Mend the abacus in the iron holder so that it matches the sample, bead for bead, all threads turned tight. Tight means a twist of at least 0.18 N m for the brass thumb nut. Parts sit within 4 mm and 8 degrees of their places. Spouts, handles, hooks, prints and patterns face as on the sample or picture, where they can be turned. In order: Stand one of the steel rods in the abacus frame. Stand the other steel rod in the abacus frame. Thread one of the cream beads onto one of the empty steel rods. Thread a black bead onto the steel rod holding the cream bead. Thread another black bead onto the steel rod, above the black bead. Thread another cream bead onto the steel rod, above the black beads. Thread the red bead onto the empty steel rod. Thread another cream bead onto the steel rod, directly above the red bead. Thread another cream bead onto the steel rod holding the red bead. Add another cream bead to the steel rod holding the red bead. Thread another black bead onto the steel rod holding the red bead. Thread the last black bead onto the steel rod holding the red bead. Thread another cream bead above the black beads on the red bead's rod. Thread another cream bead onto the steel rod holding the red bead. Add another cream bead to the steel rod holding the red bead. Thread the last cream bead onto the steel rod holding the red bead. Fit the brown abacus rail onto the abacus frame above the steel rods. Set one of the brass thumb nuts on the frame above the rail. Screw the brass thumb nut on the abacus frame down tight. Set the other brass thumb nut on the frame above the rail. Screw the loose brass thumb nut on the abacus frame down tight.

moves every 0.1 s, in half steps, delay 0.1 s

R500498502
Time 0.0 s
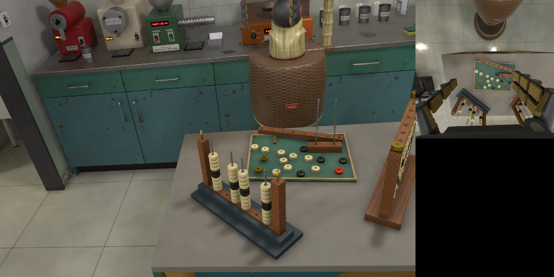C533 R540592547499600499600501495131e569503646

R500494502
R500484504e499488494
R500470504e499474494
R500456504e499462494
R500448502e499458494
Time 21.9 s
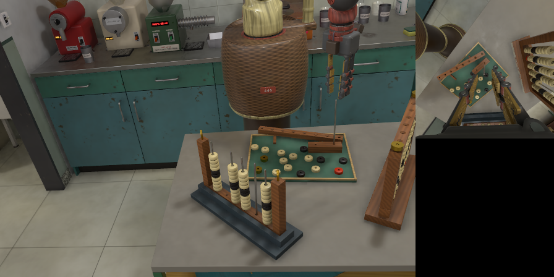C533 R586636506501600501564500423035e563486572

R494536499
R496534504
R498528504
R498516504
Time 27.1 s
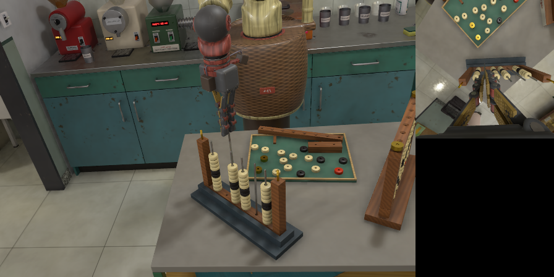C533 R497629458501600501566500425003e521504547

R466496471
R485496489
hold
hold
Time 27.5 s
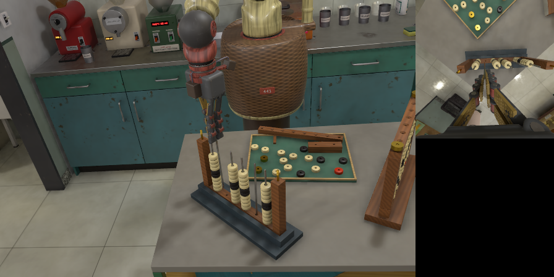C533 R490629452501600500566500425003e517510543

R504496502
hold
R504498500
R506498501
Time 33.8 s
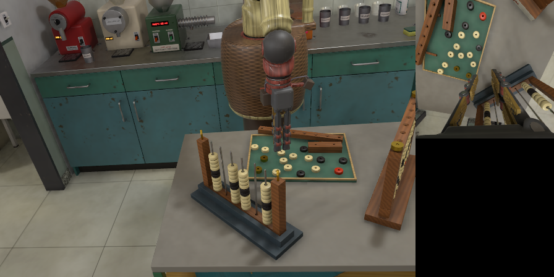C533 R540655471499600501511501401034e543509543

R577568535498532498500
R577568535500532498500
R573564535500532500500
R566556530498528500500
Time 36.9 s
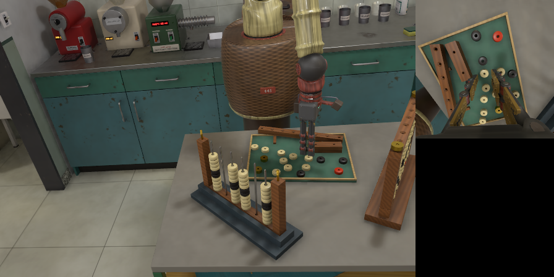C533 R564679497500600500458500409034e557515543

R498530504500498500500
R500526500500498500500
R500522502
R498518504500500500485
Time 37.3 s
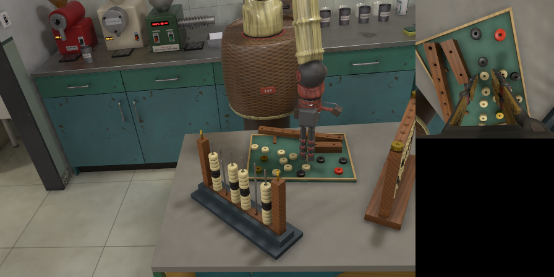C533 R564685497500600500460500409034e557520540

R498508502498504500500
R498500502498508500500
hold
R498496502
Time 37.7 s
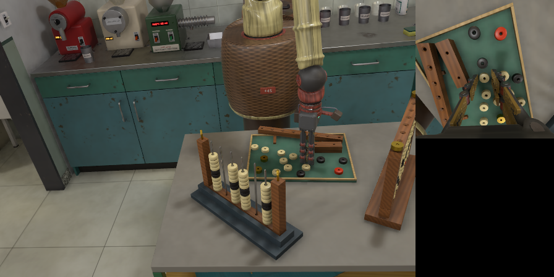C533 R564688498500600500457500410030e557522539

hold
hold
hold
R498496502500500500493
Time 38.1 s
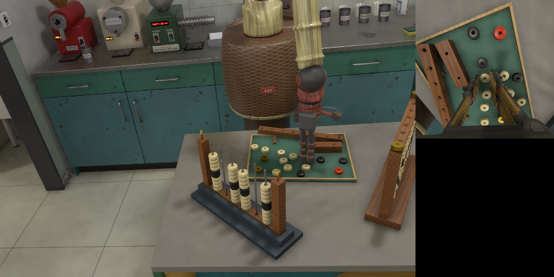C533 R564688497500600500457500410024e557522539

R498496502500500500504
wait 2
R496466500
R493432493500502500500
R480406476500504500500
R465404463502508500500
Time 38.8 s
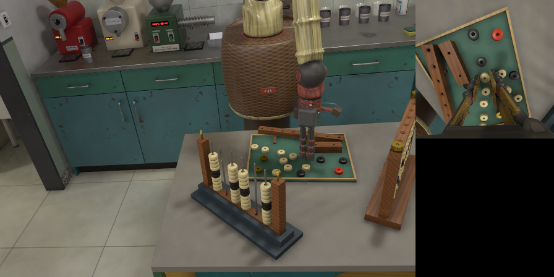C533 R563679496500600500456499410024e555514544

R453412444502510498500
R444426429500512500500
R439436422500512500500
R437438420500514500500
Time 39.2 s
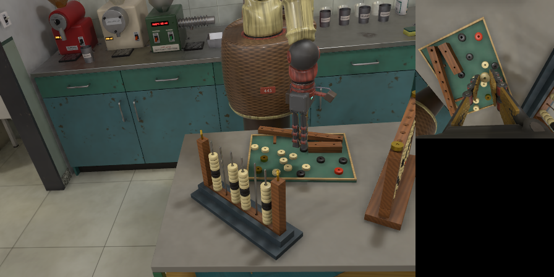C533 R554664486500600500450500413024e549508546

R439436422500514500500
R438438424500514502500
R438436424498514502500
R436438424498514500500
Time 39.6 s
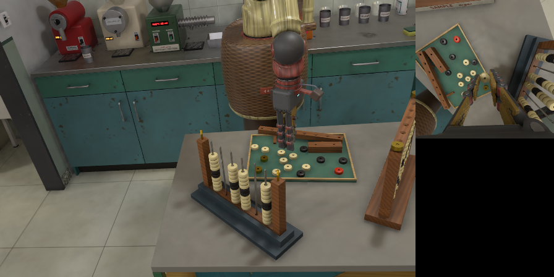C533 R541652469500600501442501419024e542507544

R437438422498514500500
R437440422500512500500
R437438422500512502500
R439438422498514502500
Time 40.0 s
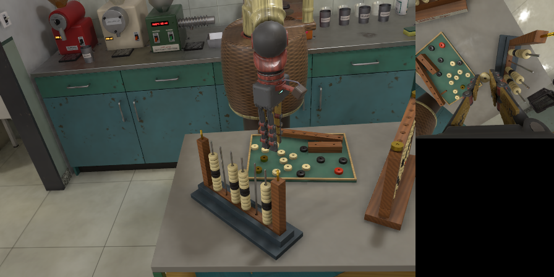C533 R526638451501600501433501426024e534511539

R442442429498514500500
R449448437498512500500
R460460452500508500500
R473470469500506502500
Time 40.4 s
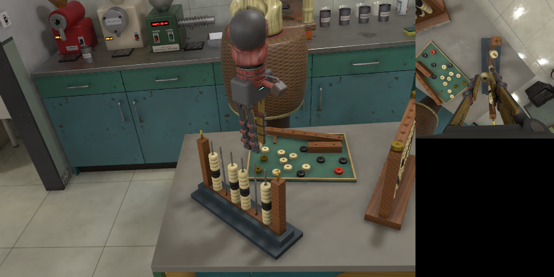C533 R514627436500600500426501432024e529518533

R487484487
hold
hold
hold
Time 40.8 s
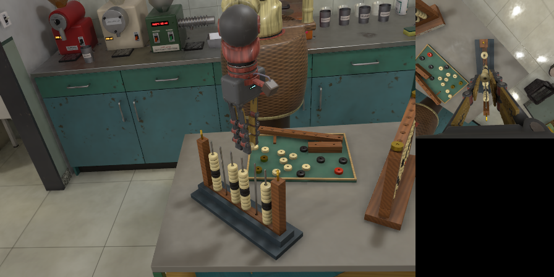C533 R512624433500600501425500434024e528520532

hold
hold
R500498502
hold
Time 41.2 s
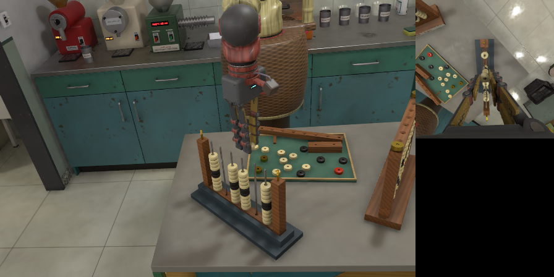C533 R512624433500600500425500434024e528520532

hold
hold
R508520497
R515540491
R515550493
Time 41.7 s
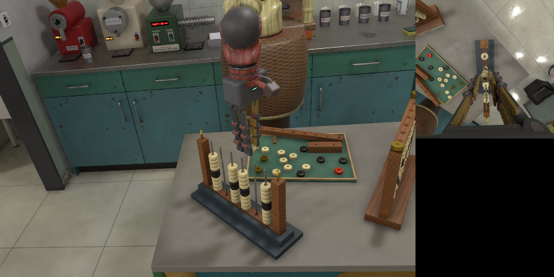C533 R513627432500600500425500434024e528521532

R508536497
R504526504
R499520506
R498532504
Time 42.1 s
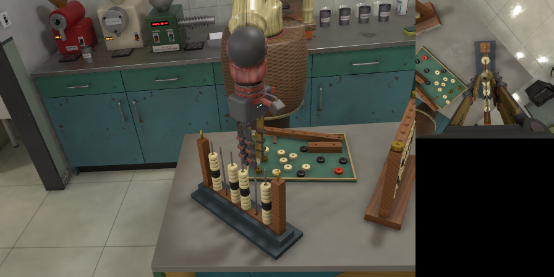C533 R515636431500600500425500434024e529526529

R498552504
R498576502
R498586502
R498588504
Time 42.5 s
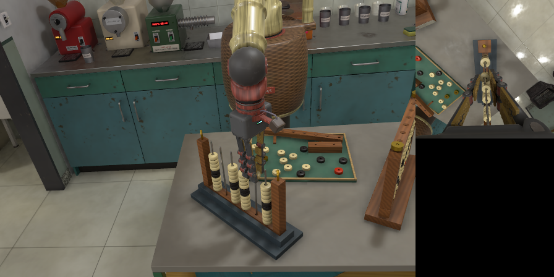C533 R514648431500600501425500434024e528532526

R498580504
R498562504
R498544504498500500510
R498520504
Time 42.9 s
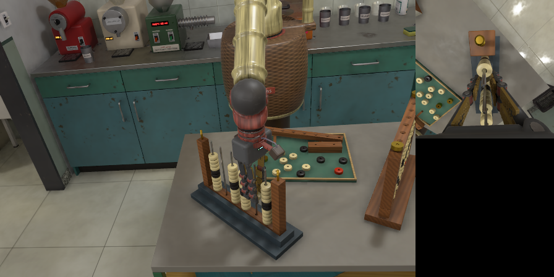C533 R514665431500600501425500434024e528544523

hold
hold
hold
hold
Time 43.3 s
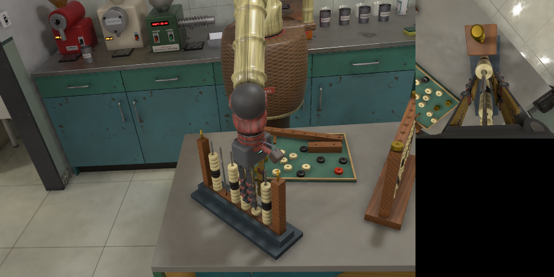C533 R514666431500600500425500434034e527544523

hold
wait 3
R500494504
hold
hold
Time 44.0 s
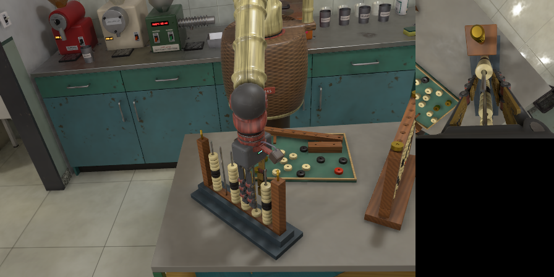C533 R514666431500600500425500434034e527544523

hold
R502464502
R502428502
R500392502
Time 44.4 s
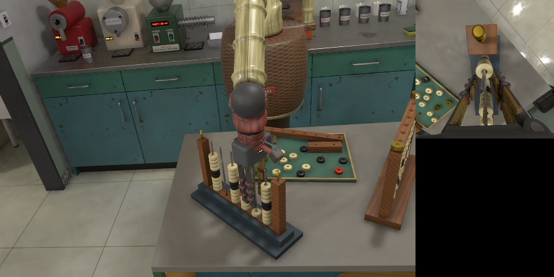C533 R514664431500600500425500434034e528543523

R499384508
R500378504
R507386511
R531422535
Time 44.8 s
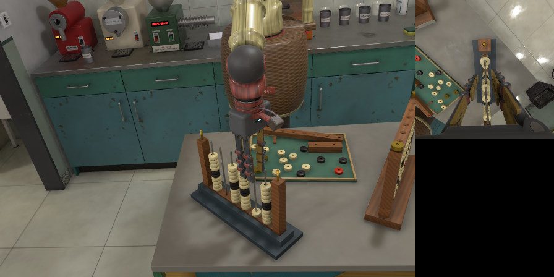C533 R514639432500600500425499434034e529525530

R556464565
R573506583
R575528585
R573546583
